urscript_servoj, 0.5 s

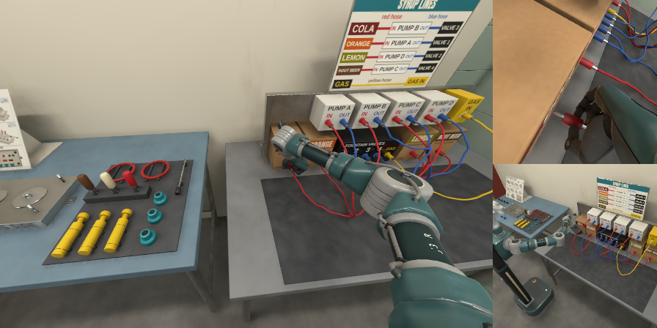R joints 76 35 -82 67 50 -90 128, 688 -259 33, 24 18 -96, 2 -98 -18, 4, tips 17 33 106, 18 59 108, 7 45 63, -10 42 56, -22 42 51. Torso joints 597. Base. Head -6 41. Camera 137 -11 566, 75 -8 -66, -10 -99 0
servoj([1.3224, 0.6035, -1.4378, 1.1719, 0.8718, -1.5649, 2.2393])
rq_move(245)
set_thumb([0.017, 0.033, 0.106])
set_index([0.018, 0.059, 0.108])
set_middle([0.007, 0.045, 0.063])
set_ring([-0.010, 0.042, 0.056])
set_little([-0.022, 0.042, 0.051])
set_torso([0.597])
set_base([0.000, 0.000, 0.0000])
set_head([-0.1036, 0.7155])

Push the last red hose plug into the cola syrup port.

servoj([1.3367, 0.5242, -1.4304, 1.0237, 0.8686, -1.5334, 2.1768])
rq_move(255)
set_thumb([0.021, 0.054, 0.094])
set_index([0.023, 0.036, 0.091])
set_ring([-0.010, 0.042, 0.057])
set_little([-0.021, 0.042, 0.051])
set_base([0.000, 0.000, -0.0011])
set_head([-0.1035, 0.7167])
